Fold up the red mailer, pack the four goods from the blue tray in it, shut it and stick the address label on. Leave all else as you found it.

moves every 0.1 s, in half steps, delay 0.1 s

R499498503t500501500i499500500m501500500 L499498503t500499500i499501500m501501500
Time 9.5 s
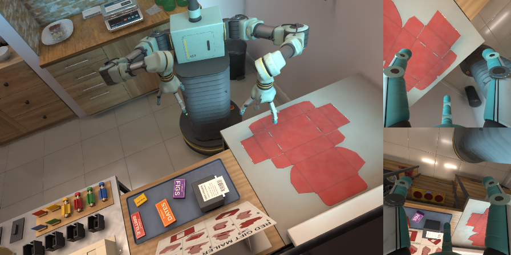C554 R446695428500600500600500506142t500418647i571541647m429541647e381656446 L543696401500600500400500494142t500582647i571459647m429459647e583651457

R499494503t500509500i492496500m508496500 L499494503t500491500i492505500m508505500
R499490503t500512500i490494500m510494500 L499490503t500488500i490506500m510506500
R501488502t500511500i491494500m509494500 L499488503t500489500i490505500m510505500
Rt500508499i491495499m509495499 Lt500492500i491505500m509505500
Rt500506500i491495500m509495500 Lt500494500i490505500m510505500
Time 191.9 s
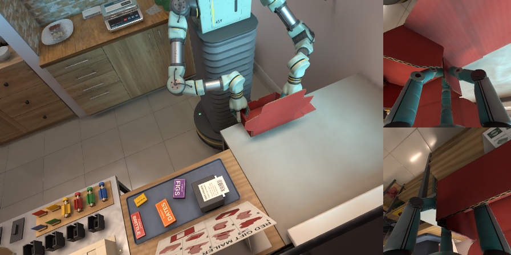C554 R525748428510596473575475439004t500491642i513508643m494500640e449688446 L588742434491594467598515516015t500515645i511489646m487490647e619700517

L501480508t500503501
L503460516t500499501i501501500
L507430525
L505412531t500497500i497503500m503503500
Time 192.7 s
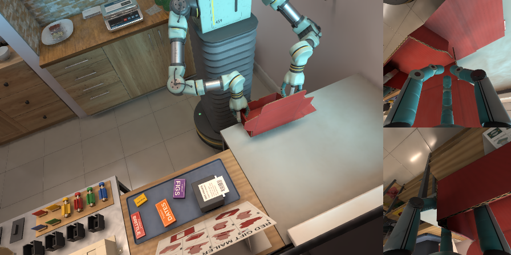C554 R526748428510596473575475439004t500491642i512508643m494500640e449688446 L587726438489594468597518519014t500515647i513493647m487492647e625693516

Rt500509495i484490490m512497493 L369464444517462545500t500495500i495503500m504502500e431496412
L355466437517456549500t500495500i495503500m504503500e418502411
L349466435518454551500t500495500i495503500m504503500e408506418
Rt500510494 L348466435518454551500t500495500i495503500m505503500e404508424
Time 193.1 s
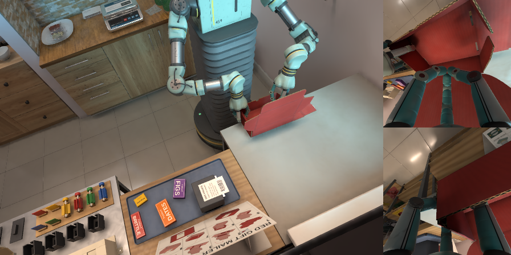C554 R526748428510596473575475439005t500490643i513508643m494500641e450688446 L567721429473592472584536540002t500509647i508496647m491495647e617692504

L350466437518456551500m505503500e399508433
L355474439517458549500t500495497i494504496m505503497e399512444
L380494450513466540500t500494497i493504496m506503496e407518462
L406520460510476528500
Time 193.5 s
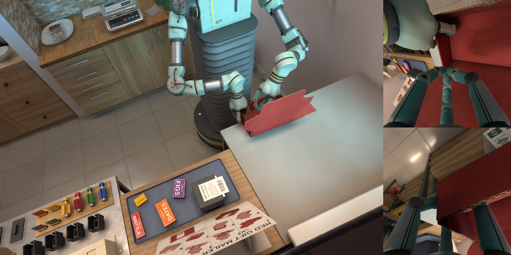C554 R525748428510596473575475439005t500490643i513508643m494500641e450688446 L543717419456586473560551561000t500507647i506496648m493496648e603693493

L438546473505486515500t500494498m506504497
L459558481i493505496
L476548491
L488528497t500494497i493505496m506504497
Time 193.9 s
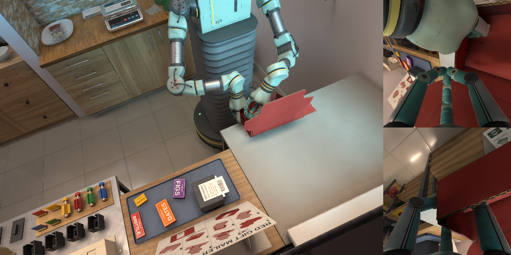C554 R525748428510596473575475439005t500490643i513508643m494500641e450688446 L533723414450582472550553568000t500507648i506496648m493496647e592697491

Lt500495497i494504496m506503497
hold
hold
Li493504496
L499500503
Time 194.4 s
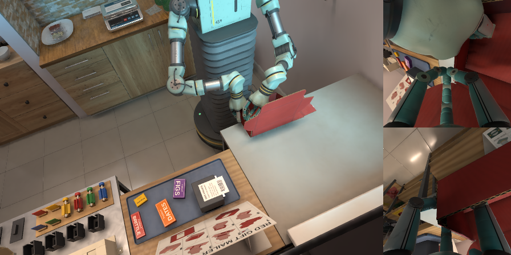C554 R525748428510596473575475439005t500490643i513508643m494500641e449688446 L532726414450582472550554568000t500507647i506496648m493496648e590698492

L498508501
L496520500
L496524500
L496524502i494503496
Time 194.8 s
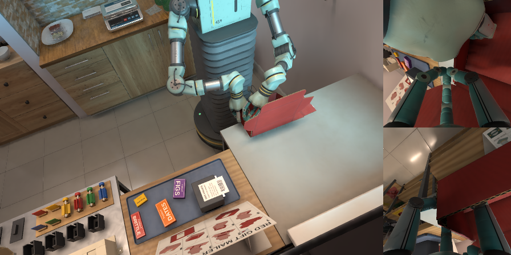C554 R525748428510596473575475439005t500490643i513508643m494500641e449688446 L531728414450582472550554568000t500506647i506496648m493496648e589699492

L496520502
L497514503i494503497
L499510503t500496498
Lt500488492i482510488m517511488
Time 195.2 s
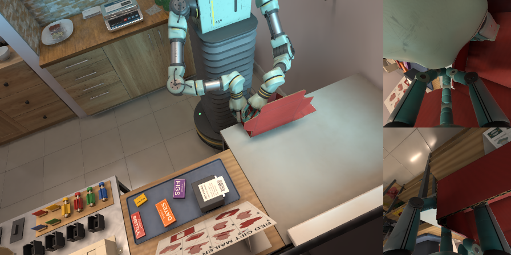C554 R525748428510596473575475439005t500490643i513508643m494500641e449688446 L531731413450582471550554568000t500505646i506495648m493495648e588700493

Lt500479485i472517475m528517476
Lt500476481i467520468m533520469
Lt500482487i473516477m526516477
Lt500488491i481512485m519512485
L503502503t500495496i489507492m511507492
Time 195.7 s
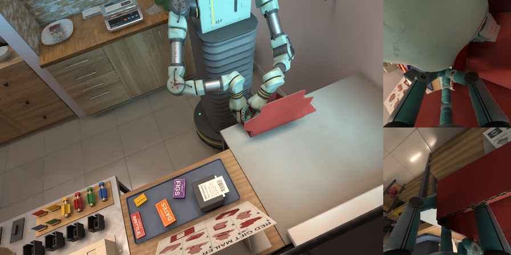C554 R525748428510596473575475439005t500490643i513508643m494500641e450688446 L530731413450582471550554568000t500504644i505495647m494495647e587700493

L503506503t500501500i497502498m503502498
L506512504t500501500
L506518504t500497498i491505495m509505495
L506522504t500488491i479512483m521512483
Ri483489489m511496492 L506522504t500481484i469518470m530518471
Lm530518471
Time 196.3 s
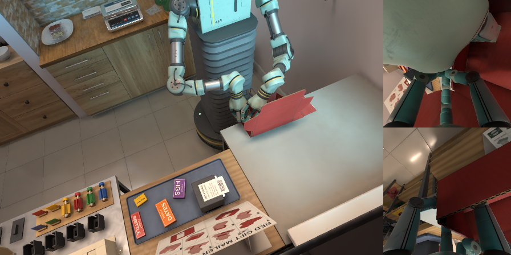C554 R525748428510596472575475439005t500490643i513508643m494501641e450688446 L530732414450581471550555567000t500502642i505493646m494493646e587701493

Lt500486489i473517475m527517475
Lt500493495i481514484m520513484
Lt500514505i504500502m497501502
Li505500502m496501502
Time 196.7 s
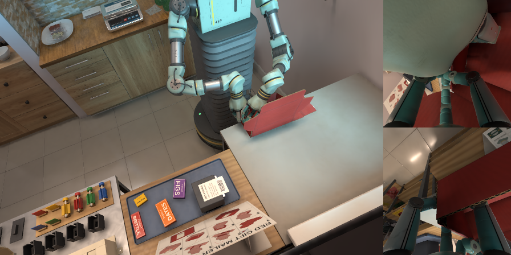C554 R525748428510596473575475439005t500490643i513508643m494500641e450688446 L530733414450581471550555567000t500500640i505492646m494493645e587701494

L508512503t500514506
Lt500515506m499501500
Rt500512493i482488488m513495492 Lt500514507i500501500m501501500
Rt500510494i483489489m511496493 Lt500518507i501501500m502502500
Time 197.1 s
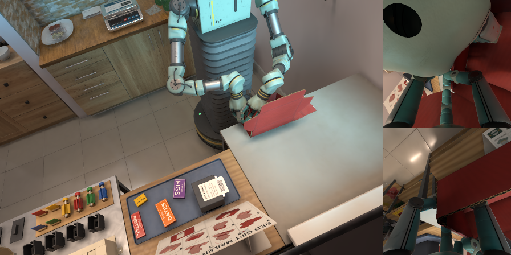C554 R525748428510596473575475439005t500491643i513508644m494500640e450688446 L530733413450581471550555567001t500502638i509492647m491493647e587701493

Rt500513492i480488486m514494490 Li502500500m502502500
Lt500516508i501501499m500501499
Rt500514492i478487485m516494489 Lt500512507i496503497m503502497
Rt500511494i483490490m512495492 Lt500503503i483511488m516510488
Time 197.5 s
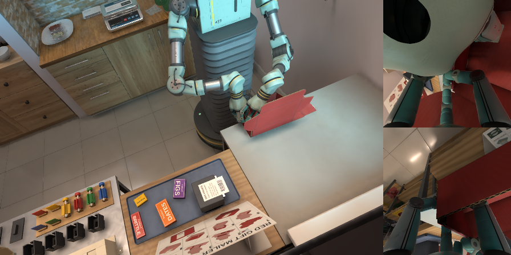C554 R525748428510596473575475439004t500491643i513508644m494500641e450688446 L530733413450581471550555567001t500503638i510493647m492495647e587701493

Rt500503499i495497498m504498498 Lt500494498i473516478m527516477
Rt500499500i501500500m499500500 Lt500491495i471517474m529518472
Rt500498500i502501500m498501500 Li473516475m528518473
Rt500497500i502501500m497502500 Lt500495497i476515479m524516478
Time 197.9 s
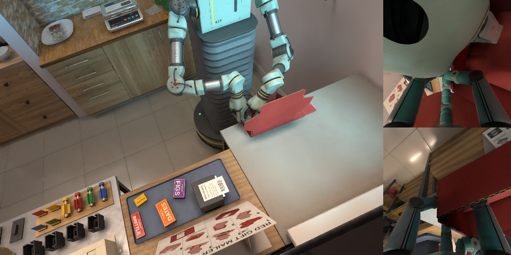C554 R525748428510596472575475439008t500489643i515508645m493501641e450688446 L530733413450582471550555567000t500502637i505495644m495495645e587701493

Rt500495500i503502500m495503501 Lt500501501i483511487m517512486
R501498502t500487502i510506501m487509504 Lt500507504i491507493m509508492
Rt500487502i511507501m487510504 Lt500498499i481513483m520514482
Rt500489502i511507501m489509504 Lt500493495i475516475m526518474
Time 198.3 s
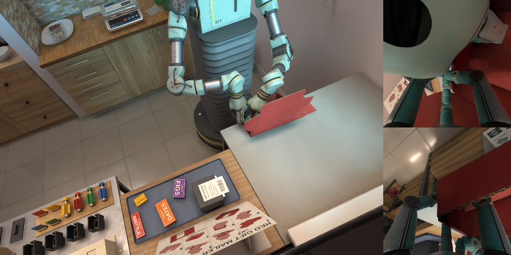C554 R525748428510596472575475439026t500480645i523513646m485506643e450688446 L530733413450581471550555567000t500503637i506495644m494495645e587701493

Ri508505500m493506502 Lt500493495m525517474
Rt500497501i505503500 Lt500496497i479514480m522515479
Lt500502501i486510488m514512487
Ri500500501 Lt500508504i494506495m507507494
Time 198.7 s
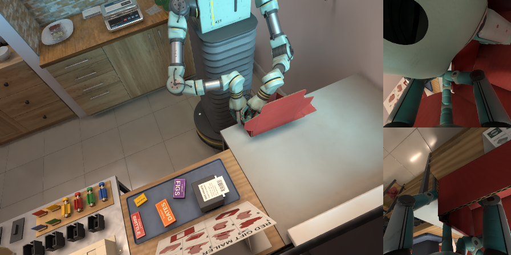C554 R525748428510596473575475439047t500472646i533519646m476514646e450688446 L530733413450582471550555567000t500503636i505496643m495496644e587701493

Ri498499501m499501501 Lt500513507i502501500m499503499
Ri497498500 Lt500504502i490508491m511509490
R501498502i496498500 Lt500496497i479514479m522515478
R498498501i496497500 Lt500494496i477515477m524516476
